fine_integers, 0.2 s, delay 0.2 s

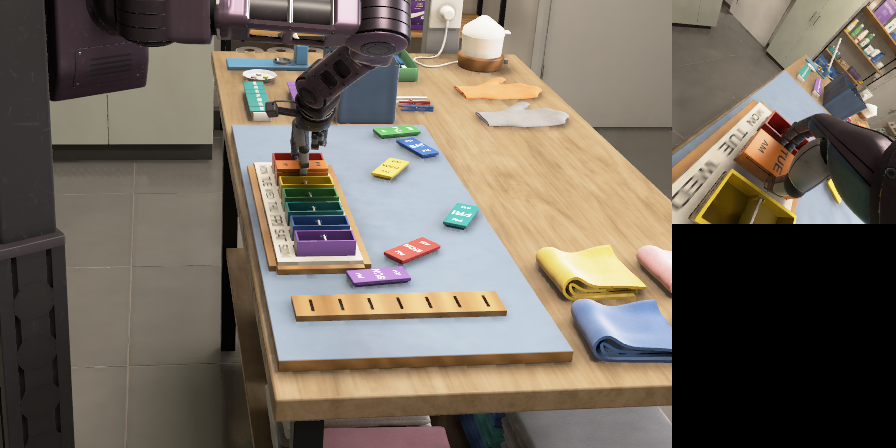R 432 -41 68, 0 0 -100, 51 86 0, 40, tips 12 13 105, 20 66 105, 5 66 105, -8 34 48, -19 34 43. Base. Camera -684 -1486 773, 58 70 -41, 78 -62 5
43190,-4112,6843,8220,30315,-11,3976,1225,1334,10452,2010,6555,10519,523,6583,10540,-807,3410,4798,-1854,3417,4335,0,0,0

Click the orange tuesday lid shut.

43192,-4124,7963,8218,30313,-12,4248,1240,1187,10438,2022,6689,10508,525,6713,10535,-807,3508,5203,-1755,3314,4640,-3,8,1
